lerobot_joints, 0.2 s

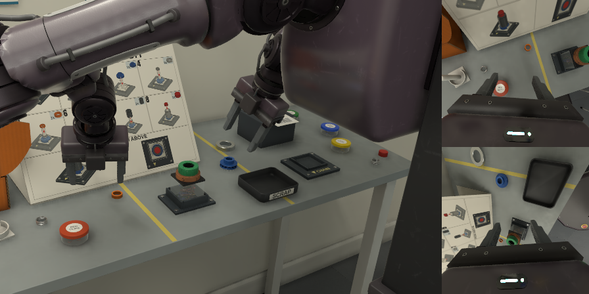R joints 40 34 -59 116 -84 -51 45, 418 -60 141, 34 16 -93, -90 -22 -37, 65. L joints 19 72 -44 118 -48 -28 -93, 437 262 112, 39 -17 -90, -40 -92 0, 75. Torso joints 805. Base. Camera -384 603 594, 72 -55 -42, -58 -81 7
{"right_j1.pos": 40.4, "right_j2.pos": 34.4, "right_j3.pos": -59.1, "right_j4.pos": 115.5, "right_j5.pos": -84.4, "right_j6.pos": -50.7, "right_j7.pos": 45.0, "right_grip.pos": 59, "left_j1.pos": 18.6, "left_j2.pos": 72.1, "left_j3.pos": -43.7, "left_j4.pos": 118.0, "left_j5.pos": -47.9, "left_j6.pos": -28.3, "left_j7.pos": -92.5, "left_grip.pos": 68, "t1.pos": 805.0, "forward.pos": 0.0, "left.pos": 0.0, "turn_left.pos": 0.0}

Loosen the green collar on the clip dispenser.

{"right_j1.pos": 40.6, "right_j2.pos": 34.0, "right_j3.pos": -59.5, "right_j4.pos": 115.3, "right_j5.pos": -84.7, "right_j6.pos": -51.0, "right_j7.pos": 46.0, "right_grip.pos": 59, "left_j1.pos": 18.6, "left_j2.pos": 72.0, "left_j3.pos": -43.8, "left_j4.pos": 117.8, "left_j5.pos": -47.8, "left_j6.pos": -28.4, "left_j7.pos": -92.6, "left_grip.pos": 68, "t1.pos": 805.1, "forward.pos": 0.0, "left.pos": -0.1, "turn_left.pos": 0.0}
